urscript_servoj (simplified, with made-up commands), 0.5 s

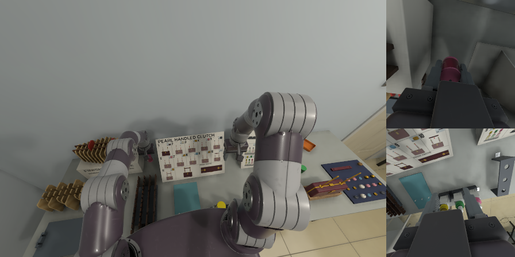R joints 21 3 31 112 0 33 -11, 348 -299 301, 0 0 -100, -17 -99 0, 54. L joints -5 70 20 45 0 45 0, 585 140 94, 0 0 -100, -10 -100 0, 39. Torso joints 819. Base. Camera 21 -20 915, 67 -17 -73, -24 -97 0
right: servoj([0.3682, 0.0543, 0.5473, 1.9544, 0.0033, 0.5815, -0.1979])
right: rq_move(108)
left: servoj([-0.0921, 1.2143, 0.3444, 0.7927, 0.0004, 0.7867, -0.0052])
left: rq_move(149)
set_torso([0.819])
set_base([0.000, 0.000, 0.0000])

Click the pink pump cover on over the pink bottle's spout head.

left: servoj([-0.0913, 0.9498, 0.3421, 0.9384, -0.0001, 0.9159, -0.0053])
left: rq_move(156)
